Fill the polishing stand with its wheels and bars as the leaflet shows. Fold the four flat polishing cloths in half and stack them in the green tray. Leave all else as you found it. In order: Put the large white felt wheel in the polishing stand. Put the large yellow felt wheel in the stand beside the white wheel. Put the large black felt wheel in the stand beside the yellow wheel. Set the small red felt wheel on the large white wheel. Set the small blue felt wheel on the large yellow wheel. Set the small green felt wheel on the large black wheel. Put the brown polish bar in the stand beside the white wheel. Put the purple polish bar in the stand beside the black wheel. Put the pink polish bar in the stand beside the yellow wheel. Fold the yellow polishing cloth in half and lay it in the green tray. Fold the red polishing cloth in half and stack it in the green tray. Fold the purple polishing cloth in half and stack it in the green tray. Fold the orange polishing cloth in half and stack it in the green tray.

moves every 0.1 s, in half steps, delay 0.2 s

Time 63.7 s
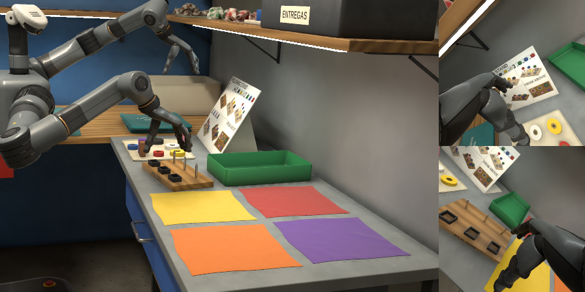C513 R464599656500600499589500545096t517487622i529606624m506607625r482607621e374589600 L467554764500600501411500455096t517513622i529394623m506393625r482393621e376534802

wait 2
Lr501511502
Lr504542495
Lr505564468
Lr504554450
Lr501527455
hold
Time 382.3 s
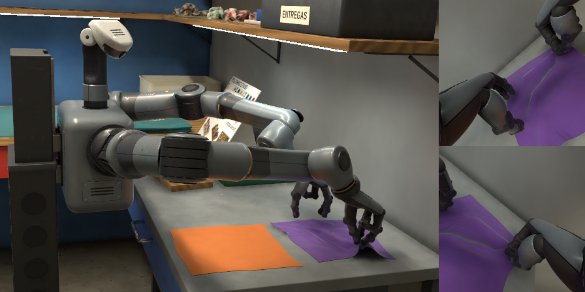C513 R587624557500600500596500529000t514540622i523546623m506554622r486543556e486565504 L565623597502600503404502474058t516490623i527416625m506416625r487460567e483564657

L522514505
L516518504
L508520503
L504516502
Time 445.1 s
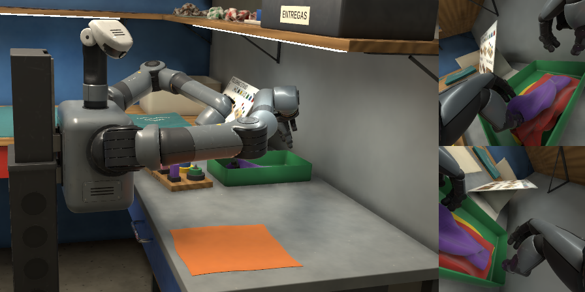C513 R561599697532592523489479597034t516521624i526572625m506572625r487540567e520571580 L519617695536592517491521403038t517481623i526426624m506425624r487460567e446555728

Lt500497500i500504500m500504500
Li500504500m500504500
Lt500497500i500504500m500504500
Li500504500m500504500
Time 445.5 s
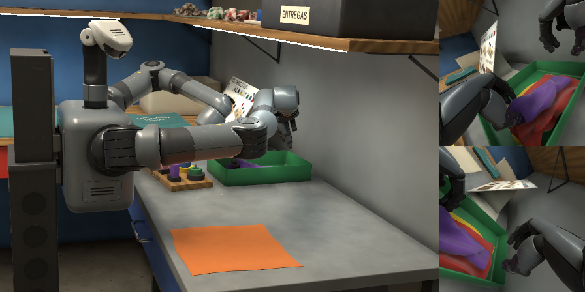C513 R561599697532592523489479597034t516521624i526572625m506572625r487540567e520571580 L519617695536592517491521403029t517476623i525432624m506431624r487460567e446555728

Lt500497500i500504500m500504500
Li500504500m500504500
Lt500497500i500504500m500504500
Lt500497500i500504500m500504500
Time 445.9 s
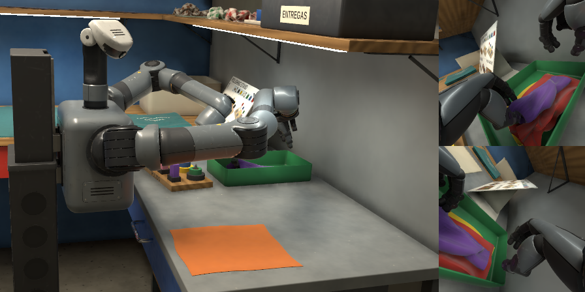C513 R561599697532592523489479597034t516521624i526572625m506572625r487540567e520571580 L519617695536592517491521403021t517474623i525436624m506436624r487460567e446555728

Lt500497500i500504500m500504500
Lt500497500i500505500m500504500
Lt500497500i500505500m500504500
Lt500497500i500505500m500505500
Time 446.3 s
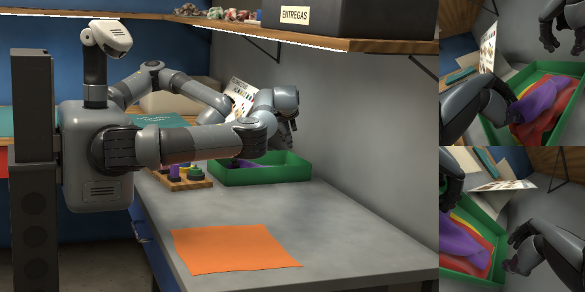C513 R561599697532592523489479597034t516521624i526572625m506572625r487540567e520571580 L519617695536592517491521403013t517471623i525441625m506441624r487460567e446555728

Lt500497500i500505500m500505500
Lt500496500i499505500m500505500
Li499506499m500505500
Lt500495500i499506499m500505500
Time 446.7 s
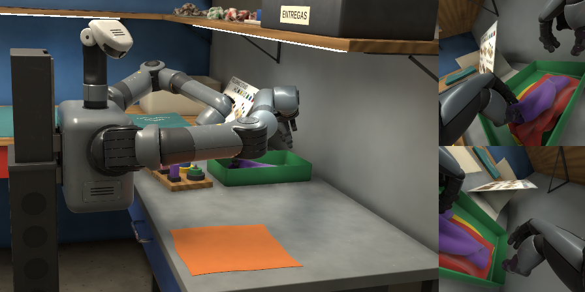C513 R561599697532592523489479597034t516521624i526572625m506572625r487540567e520571580 L519617695536592517491521403006t517468623i524446625m506446625r487460567e446555728

Lt500495500m500505500
Lt500494500
Lt500492498i500505499m500504498
Lt502479493i499511496m500511494r500500497
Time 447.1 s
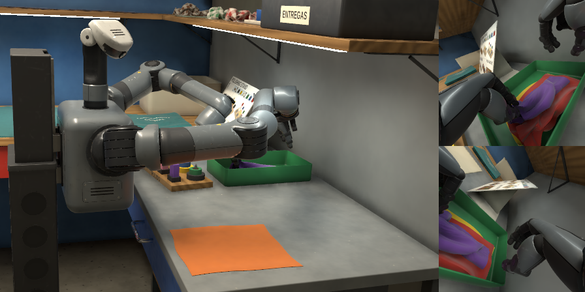C513 R561599697532592523489479597034t516521624i526572625m506572625r487540567e520571580 L519617695536592517491521403001t517467624i524449625m506450626r487460567e446555728

Lt504468486i499518492m500516490
Lt504465483i498519491m500518489r500500497
Lr500500497
L500498500r500500497
Lt504466484m500516490r500500497
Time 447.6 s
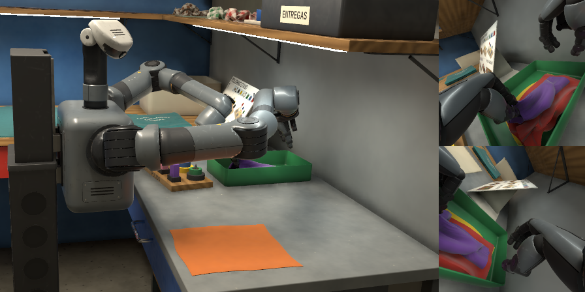C513 R561599697532592523489479597034t516521624i526572625m506572625r487540567e520571580 L519617695536592517491521403000t517465624i524450625m506452625r487460564e446555728

L500496500r500500497
hold
Lr500499497
L498498500
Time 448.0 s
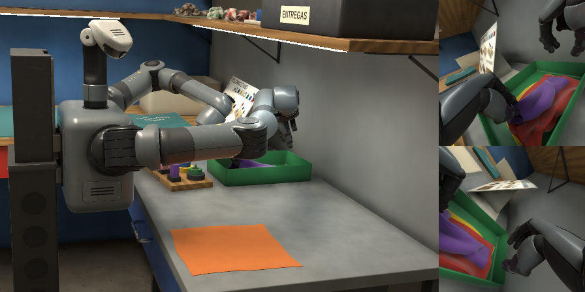C513 R561599697532592523489479597034t516521624i526572625m506572625r487540567e520571580 L519617695536592517491521403000t517465624i524450625m506452625r487460560e446555728

Lr500499498
Lr500499499
Lr500499499
Lr500499499
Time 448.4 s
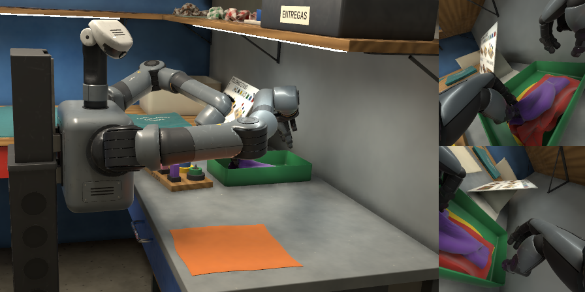C513 R561599697532592523489479597034t516521624i526572625m506572625r487540567e520571580 L519616695536592517491521403000t517465624i524450625m506452625r487459558e446554728

hold
hold
hold
hold
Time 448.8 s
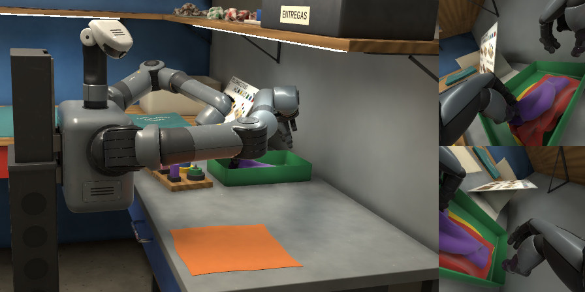C513 R561599697532592523489479597034t516521624i526572625m506572625r487540567e520571580 L519616695536592517491521403000t517464624i524449625m506452625r486457556e446554728

hold
hold
L500496498
L500490498
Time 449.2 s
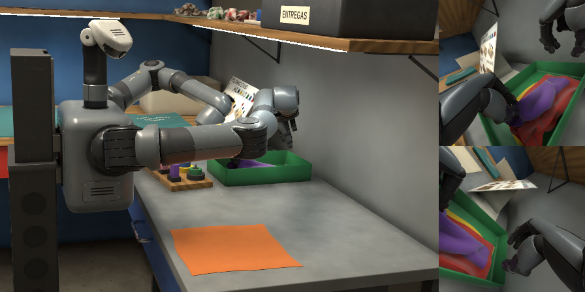C513 R561599697532592523489479597034t516521624i526572625m506572625r487540567e520571580 L519616695536592517491521403000t517464624i524449625m506453624r486457556e446554728

L500482496
L501476494
L501474494
L498476496
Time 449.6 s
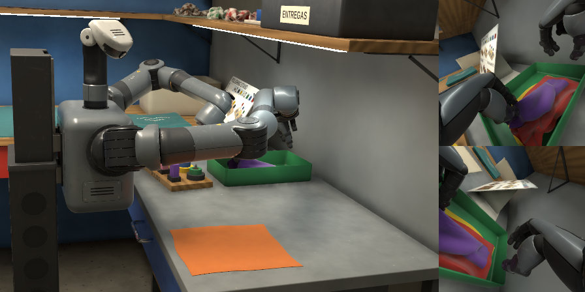C513 R561599697532592523489479597034t516521624i526572625m506572625r487540567e520571580 L519614694536592517491521403000t517464624i524449625m506453624r486457556e446554727

L497476496
L499476494
L499476494
L497476494498500500500
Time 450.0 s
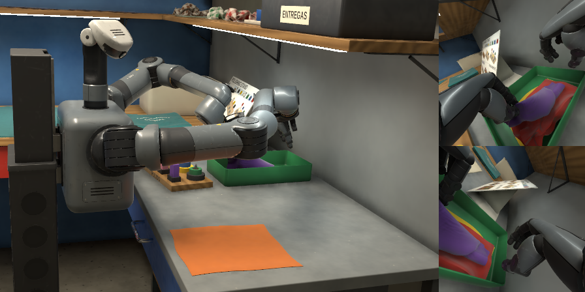C513 R561599697532592523489479597034t516521624i526572625m506572625r487540567e520571580 L519608693536592517491521403000t517464624i524449625m506453624r486457556e445552727

L497476496
L497478496
L497482496e497486496
L498488498e497484494
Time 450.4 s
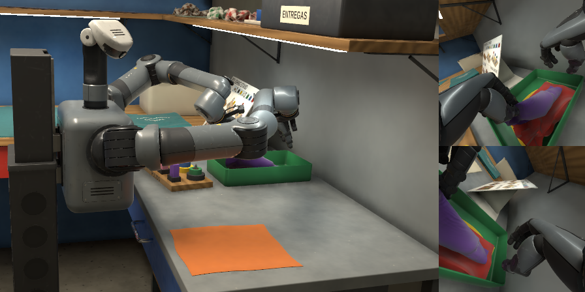C513 R561599697532592523489479597034t516521624i526572625m506572625r487540567e520571580 L518603692536592516491520402000t517464624i524449625m506453624r486457556e444550727

Le498490496
hold
hold
hold
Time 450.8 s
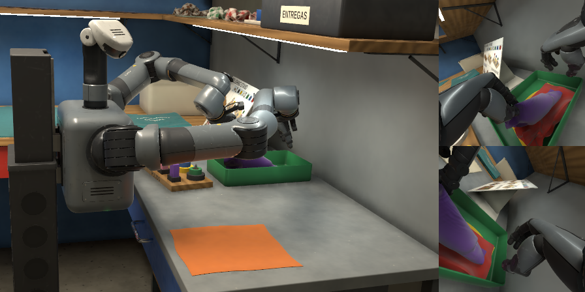C513 R561599697532592523489479597034t516521624i526572625m506572625r487540567e520571580 L518601692536592516491520402000t517464624i524449625m506453624r486457556e444547726

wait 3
R503496494t500497500i500503500m500503500 L500494500502500500500
R506494487498500504500t500492500i501508500m500508500 L500488500
R509492479497500506500t500487500i501513500m500513500 L498482498502500500500
R509488475499500508500i501510500 L498478498504500500500e497480492
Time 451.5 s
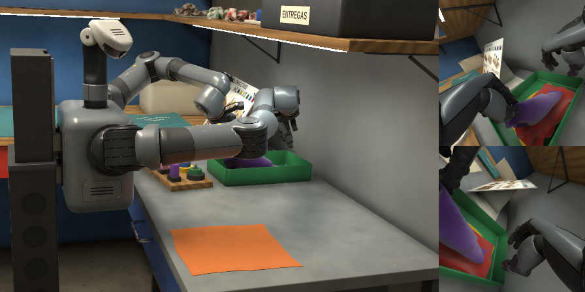C513 R561599697531592523489479597037t516520624i526573625m506573625r487540567e520571580 L518601692536592517491521403000t517464624i524449625m506453624r486457556e444547726

R510488471499502510500 L500476498504500500500e495474487
R512488467497502510500 L500474496504502500500e493476489
R510488467497502512500 L498472496506502501500e493478491
R510488467498502514500 L498472498e493476489
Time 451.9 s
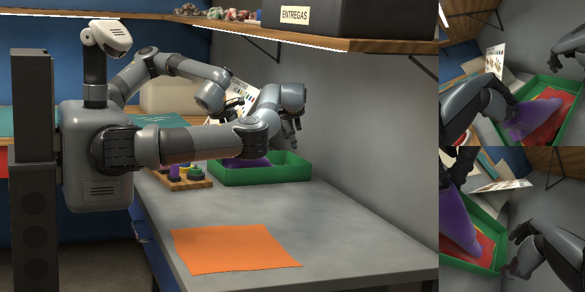C513 R563597692526594522491480598059t516509624i527585625m506585625r487540567e520570577 L518597692535592519491523403000t517464624i524449625m506453624r486457556e443543724

R508490467498502514500 L498472498504502500500e491474487
R508490465499502512500 L498472498506502503500e490470485
R508490465497504512500 L496470498e490470485
R508490465496504514500 L497470496504502500500e491476487
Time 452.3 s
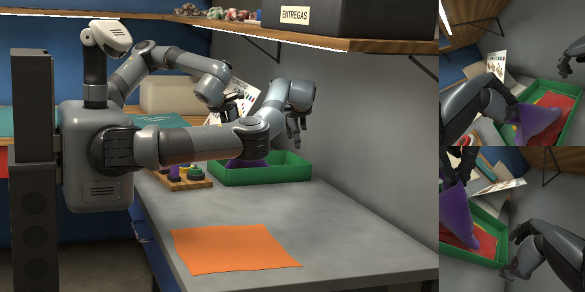C513 R565595684517597519494481598060t516508624i527585625m506585625r487540567e521570574 L518590691535591522489527404000t517464624i524449625m506453624r486457556e442538722

R506490464498504516500 L498470496506502501500e492476485
R507492461498504516500 L499468494506502503500e490474483
R507492459496504518500 L497466492506502503500e490476485
R505492456496504518500 L495462489506502503500e488474482
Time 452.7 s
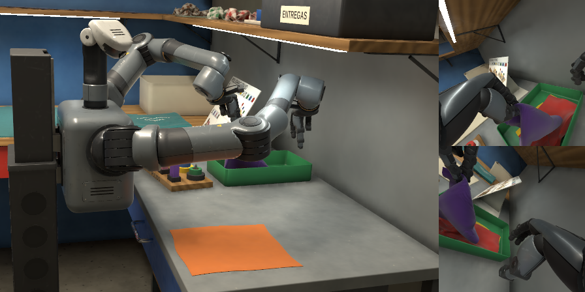C513 R566593677509598518499483598060t516508624i527585625m506585625r487540567e521569570 L517584690534591524488530405000t517464624i524449625m506453624r486457556e439532719

R503492458496504518500 L495462487504504502500e486470478
R501492456498504520500 L496460483504504502500e485466476
R501492454498506520500 L496460483506504503500e487468474
R499494454496506520500 L496464481506504503500e488476478
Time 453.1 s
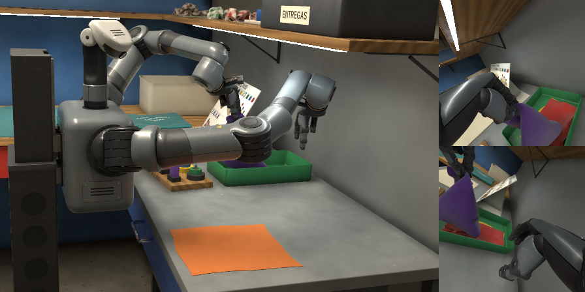C513 R567591666495599515505486599060t516508624i527585625m506585625r487540567e521569566 L517575688533591527485533407000t517464624i524449625m506453624r486457556e437527715

R497494455498506520500 L494468479504504502500e488476478
R497494457498506520500 L494470479504504502500e489474476
R495496459498506520500 L494476479506504503500e492480479
R495496461498506520500 L495482477504506502500e498488484
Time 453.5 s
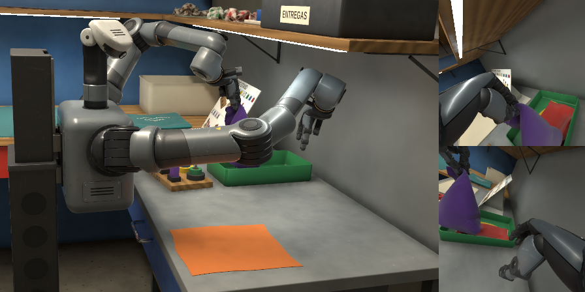C513 R566590656480597513511489599060t516508624i527585625m506585625r487540567e521569560 L516567684532590529482536408000t517464624i524449625m506453624r486457556e434521709

R494498463500506520500 L497486477504506502500
R494498465500506520500 L495488475504506502500
R492500465500506520500 L496490469504506502500
R492498465500508518500 L496490467502506502500
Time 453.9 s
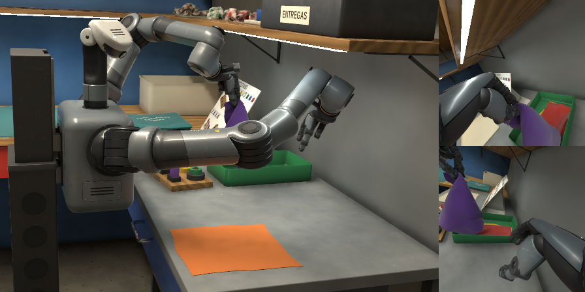C513 R565589648467593514518492598060t516508624i527585625m506585625r487540567e520569555 L515564679531590531477538411000t517464624i524449625m506453624r486457556e433517706

R490498467500508518500 L496492465502506504500
R488498466502508518500e492498467 L497492461503506504500
R488498466502508520500 L497492459503506504500
R488500466502508520500 L495492455502508504500
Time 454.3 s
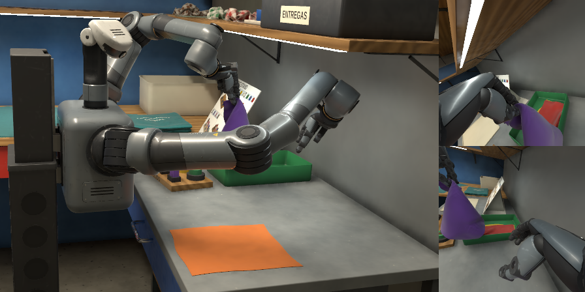C513 R562588641455588516524495597060t516508624i527585625m506585625r487540567e520571549 L514562672530590531472539412000t517464624i524449625m506453624r486457556e435515702

R485500470504506519500 L496494453501508506500
R485500470504508519500 L496494453501508506500
R485500470504508521500 L498496449501508506500
R483500470504508519500 L496498447501508506500
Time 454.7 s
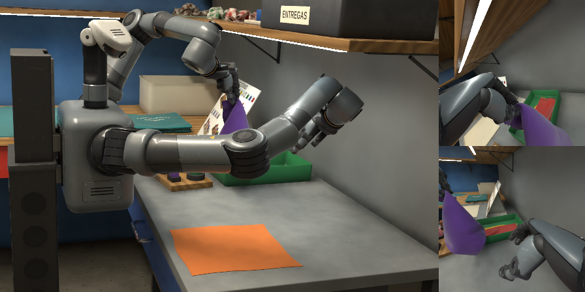C513 R559588634444580521530497595060t516508624i527585625m506585625r487540567e518571542 L513560662528591531466540415000t517465624i524449625m506453624r486457556e438514696

R483500474504508517500 L498498449499508506500
R484502478502508516500 L497498453499508506500
R488500484503506512500 L498498466500506504500
R491500489503504508500 L497498475500504502500e500494480
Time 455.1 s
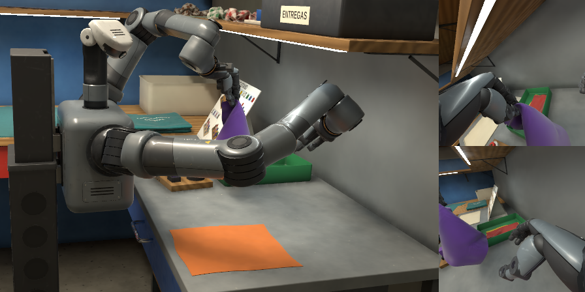C513 R555588628435571527537499593060t516508624i527585625m506585625r487540567e515573535 L513560651526592530459538417000t517465624i524449625m506453624r486457556e442512690

R495500493 L497500488
hold
hold
hold
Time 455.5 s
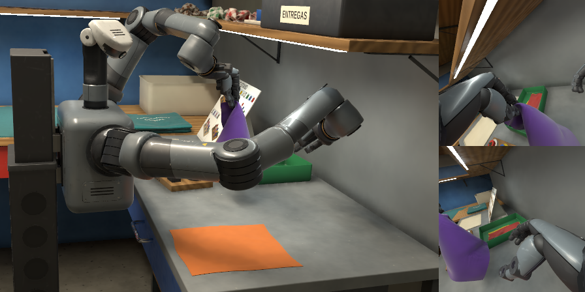C513 R554588625432567530540500592060t516508624i527585625m506585625r487540567e513574531 L512559646525592529457538418000t517464624i524449625m506453624r486457556e443511686

hold
hold
hold
hold
